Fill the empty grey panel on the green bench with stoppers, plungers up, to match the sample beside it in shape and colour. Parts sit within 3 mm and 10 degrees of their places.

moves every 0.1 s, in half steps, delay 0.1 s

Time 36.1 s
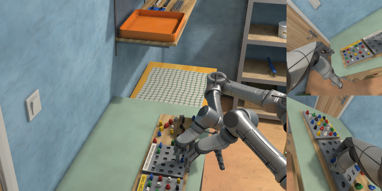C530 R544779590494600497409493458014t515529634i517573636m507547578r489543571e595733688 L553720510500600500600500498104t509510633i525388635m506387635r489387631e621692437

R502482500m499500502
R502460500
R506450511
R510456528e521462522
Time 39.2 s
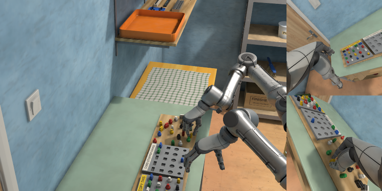C530 R559781641500600499405500469003t516535634i517562636m506547580r489543571e640719718 L553720510500600500600500498104t509510633i525388635m506387635r489387631e621692437

R502480500t500507498i501492497m500500497r500500498
R502458500t501509497i502489497r500500497
R501442496t501510497m501500496r500500497
R497446483500502498500t501510497m501500497r500500497
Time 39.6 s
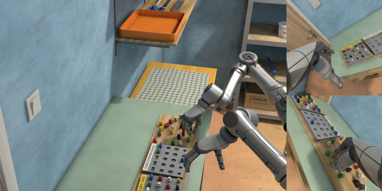C530 R558775642500600499405499469002t516536634i518561635m506547578r489543569e641716718 L553720510500600500600500498104t509510633i525388635m506387635r489387631e621692437

R489462466t501510497i502490497m500500497r500500497
R479480432500502500500t501510497m500500497r500500497
R469494404500504500500t501510497i501489496m500500497r500501497e390522454
R464502389t501510497m500500497r500501497
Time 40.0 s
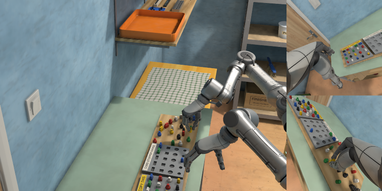C530 R555769631501600499405500470001t516536634i518561636m507547574r489543565e626717712 L553720510500600500600500498104t509510633i525388635m506387635r489387631e621692437

R465506391502504502500t501510497m500500497r500501497
R477508417500504502500
R486510449t501510497m500500497r500501498
R496522477
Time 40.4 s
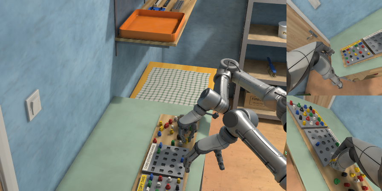C530 R549771612501600499404501473001t516536634i517561635m507547571r489545562e608722701 L552720510500600500600500498104t509510633i525388635m506387635r489387631e621692437

R501534494
R502526500t501511497m500501499r500501499
hold
hold
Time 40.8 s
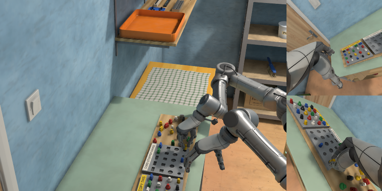C530 R548776610500600499404500473002t516536634i517561635m507548568r489546560e607726701 L553720510500600500600500498104t509510633i525388635m506387635r489387631e621692437

hold
R500500500501500496500
R494504499502500486500
R494508497503500484500
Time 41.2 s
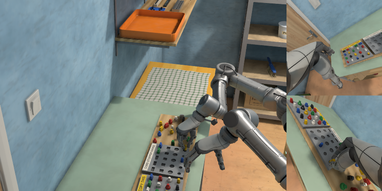C530 R548777610505600500404504473002t516536634i517561635m507548568r489546560e606725700 L553720510500600500600500498104t509510633i525388635m506387635r489387631e621692437

R498508498502500490500
R502508500
R502508500
R502508500
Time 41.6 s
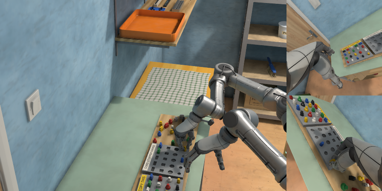C530 R547778610509600501404509473002t516536634i517561635m507548568r489546560e604726699 L553720510500600500600500498104t509510633i525388635m506387635r489387631e621692437

R502506500
hold
hold
Rt501510497i502490497
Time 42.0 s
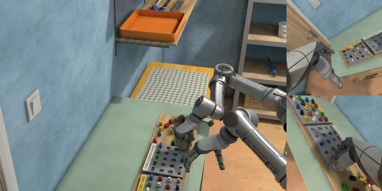C530 R547779610509600501404509473002t516536634i517561635m507548568r489546560e605726699 L553720510500600500600500498104t509510633i525388635m506387635r489387631e621692437

R502500500t501505499i501495499
Rt500499500i500499500
Ri499500500
Rt500499500i500501500
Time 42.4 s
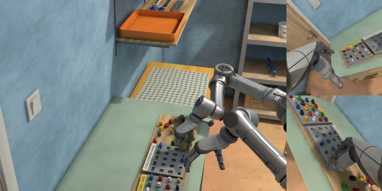C530 R547779610509600500404509473004t516534634i517561636m507548568r489546560e605726699 L553720510500600500600500498104t509510633i525388635m506387635r489387631e621692437

hold
Rt500499500i500502500
R502498500t499495499i499507499m500500501r500499501
R502492500t499491500i499513499m500498504r500498505
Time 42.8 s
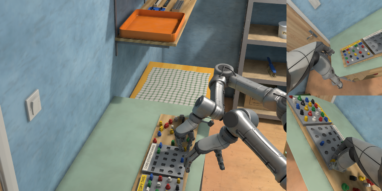C530 R548779610509600500404509473007t516533634i517563635m507548568r489546560e605726699 L553720510500600500600500498104t509510633i525388635m506387635r489387631e621692437

R502472500t499494500i498514499m500499508r500499507
R501452504t499498500i499506500m500500505r500500507e503466496
R503452521502502502500t500502500i500500501m500500503r500499506
R505464545501506504500m500500502
